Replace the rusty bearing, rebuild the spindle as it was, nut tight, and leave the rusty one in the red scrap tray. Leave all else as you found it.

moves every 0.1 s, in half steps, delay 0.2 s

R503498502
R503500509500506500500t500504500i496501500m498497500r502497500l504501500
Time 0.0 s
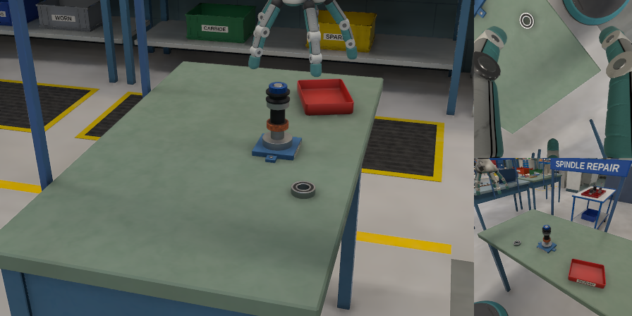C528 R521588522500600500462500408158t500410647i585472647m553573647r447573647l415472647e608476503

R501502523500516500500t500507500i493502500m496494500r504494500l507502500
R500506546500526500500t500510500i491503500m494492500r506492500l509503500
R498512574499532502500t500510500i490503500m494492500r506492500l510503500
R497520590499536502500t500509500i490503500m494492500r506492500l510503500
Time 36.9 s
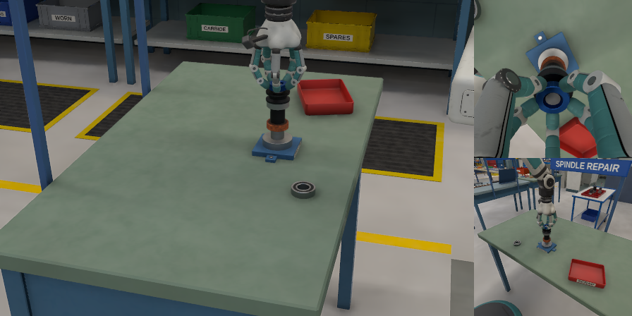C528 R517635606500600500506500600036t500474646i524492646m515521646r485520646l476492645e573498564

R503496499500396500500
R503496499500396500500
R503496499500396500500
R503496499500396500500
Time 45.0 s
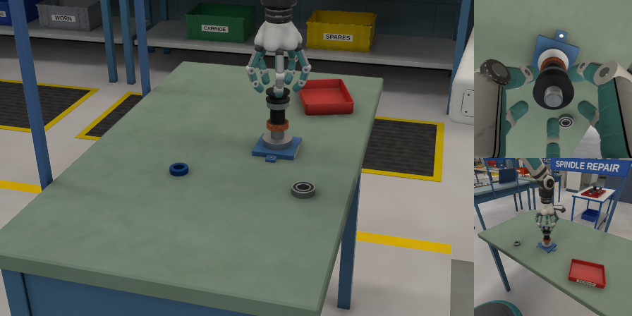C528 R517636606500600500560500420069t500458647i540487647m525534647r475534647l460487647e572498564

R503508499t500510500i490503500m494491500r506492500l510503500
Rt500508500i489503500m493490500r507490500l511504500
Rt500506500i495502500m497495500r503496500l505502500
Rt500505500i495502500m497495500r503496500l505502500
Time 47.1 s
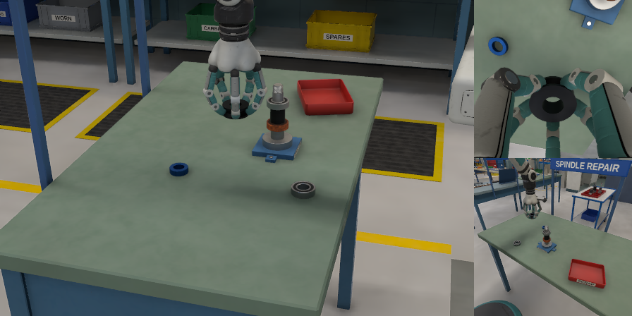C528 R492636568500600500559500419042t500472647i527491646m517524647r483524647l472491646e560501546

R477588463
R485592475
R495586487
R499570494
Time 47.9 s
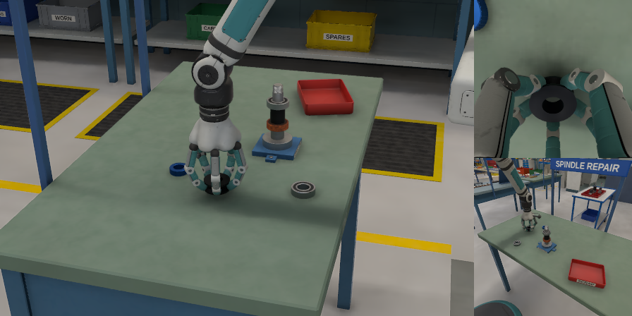C528 R483671554500600500559500419042t500472647i527491646m517524647r483524647l472491646e542526543

Ri501500500m500501500r500501500l499500500
Rm501501500r499501500
Rt500500499i501500500m501501500r499501500l499500500
Ri502499500m502502501r499502500l498499500
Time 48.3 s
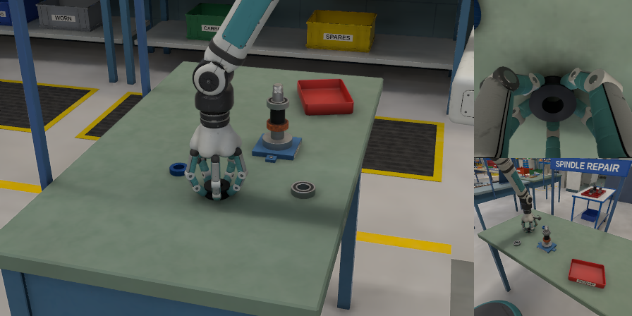C528 R483673554500600500559500419044t500469647i528491647m517524647r482524647l471491647e542528543

Rt500495500i506498500m504505501r497505500l494498500
Rt500491499i510497499m507509500r494508499l490497499
Rt500488499i511497499m509511499r494509499l487495499
Rt500493500i507498500r496506500l493497500
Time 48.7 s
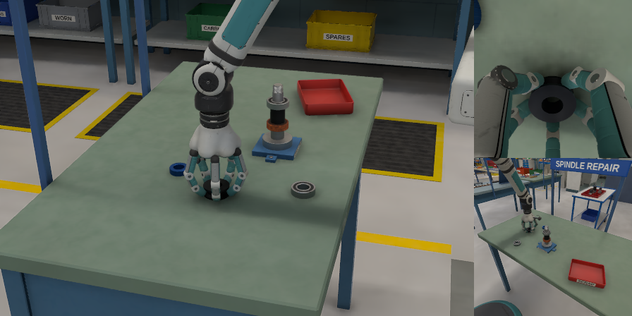C528 R483674554500600500559500419048t500468647i530490647m519526647r481526647l469490647e542528543

Rm503504500l498499501
Rm499500500
hold
R502496501l501501500
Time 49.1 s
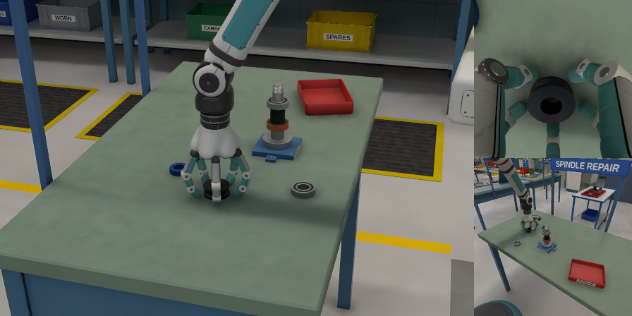C528 R483674554500600500559500419070t500458647i540487646m526536646r475534647l459487647e542528543

R502486501
R502470501m500499500
R505444503
R507422504t500501500i499500500r501499500l502500499
R510410514t500502500i498501500m499498500r501498500l504501499
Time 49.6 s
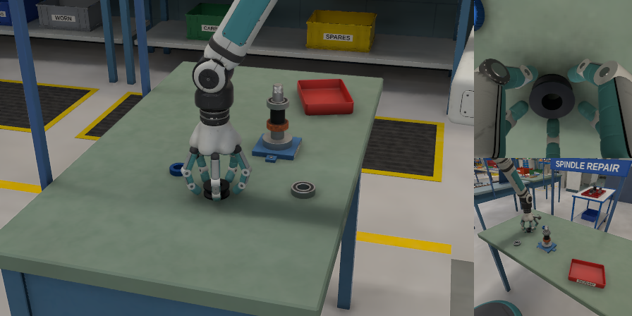C528 R483671555500600500559500419069t500458647i540487646m525535646r475534647l460487647e542526543

R518406524t500509498i489504497m493491497r507490497l512504496
R526406537t500502500i499500500m499499500r501499500l501500500
R533412547
R541424557m502503502
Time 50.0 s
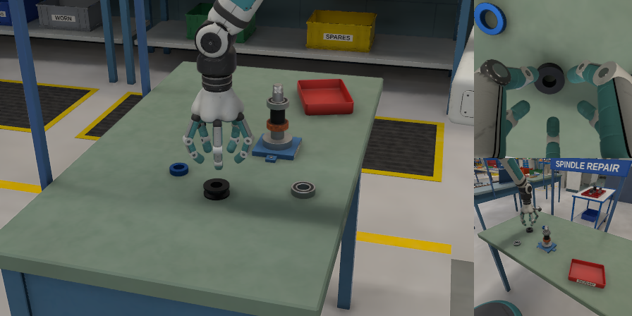C528 R485652557499600500559500420063t500461646i537488646m523532646r477532646l464488646e550512543

R544432566
R548442571t500499500
R552452576
R556464581
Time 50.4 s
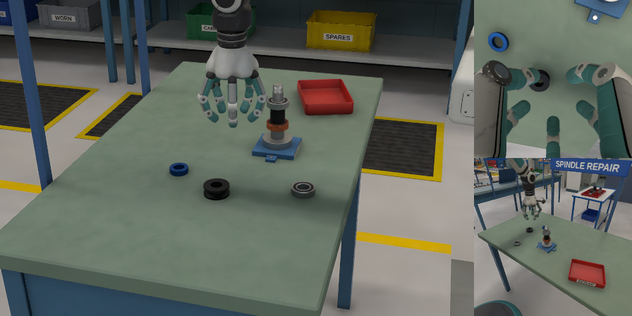C528 R493635570499600500559500419063t500461647i537488646m523532647r477532646l463488646e562500547

R556472584
R556484584
R558496583
R555516579
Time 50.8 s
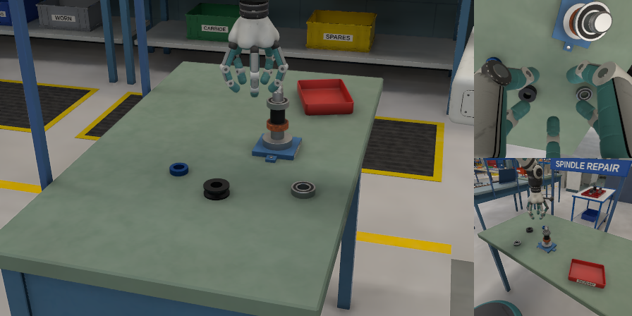C528 R504627587499600500559500419064t500460647i538488646m523532647r477532646l462488646e571494553

R549536570
R530558542
R510570514
R502562501
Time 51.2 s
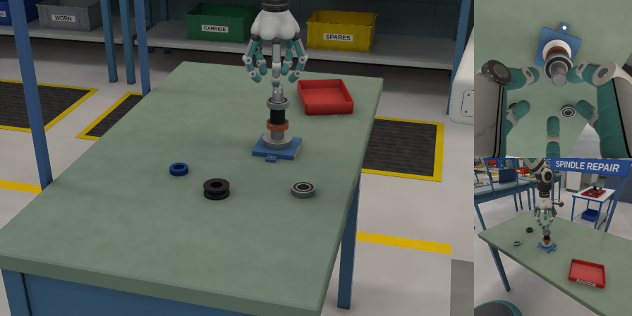C528 R516630605500600499559500419064t500460647i538488646m523532647r477532646l462488646e574495562

R501544498t500501500i499500500m499498499r500499500l501500500
R502526497t500505500i496501500m497495499r502496500l504501500
R503514499t500508500i493502500m495493500r504493500l507503500
R503504499t500507500i491503500m497497500r506492500l509503500
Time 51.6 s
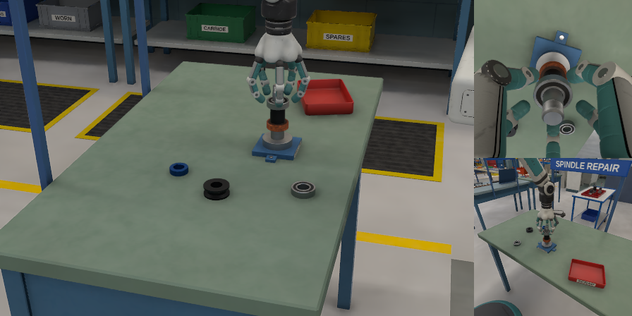C528 R517644607500600500559500420063t500460647i538488646m523532647r477532646l463488646e569503567

Rt500505500i496502500m497497500r503496500l504502500
R501498498t500504500i496502500m497496500r501500500l499500500
Rt500511495i485505493m490486493r510487493l515505493
Rt500523488i469510482m481473482r520472481l532510482
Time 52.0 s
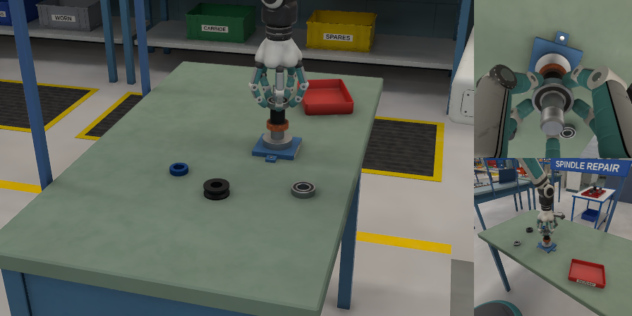C528 R517646606500600500559500419049t500468647i531490647m520527647r481526647l469490647e569504568

R503490499t500529483i463512475m477467474r524466473l539513474
R503478499t500527485i465512477m478469476r523468475l537511476
R502468501t500526485i466512477m478470477r522469476l536511477
R502462501i467512478r521470477l535510478
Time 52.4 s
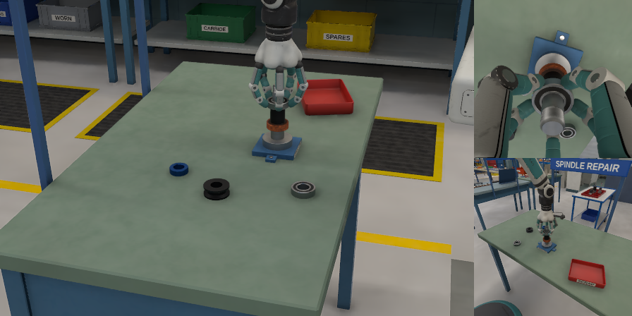C528 R517646606500600500559500419044t500470646i528490645m518525646r483524646l471491645e569504567

R503442499t500525486i468512479m479471478r520470478l534510479
R498426499
R482428498
R458438494
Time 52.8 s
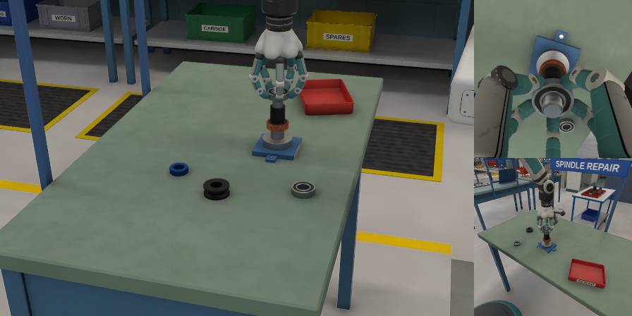C528 R517640606500600500559500419044t500470646i528490645m518525646r483524646l471491645e572499565

R427464489
R406500489
R400530488
R405542487
